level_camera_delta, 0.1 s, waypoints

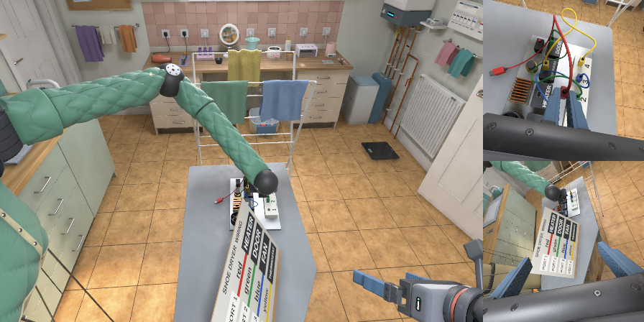R 263 479 259, -32 64 70, 94 31 14, 110. L 85 850 860, -2 78 63, 100 1 3, 12. Base. Camera 1837, 0 63 78, 100 -1 0

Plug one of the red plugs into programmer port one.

R500500500500500500500 L534526471500501499488 B500500500
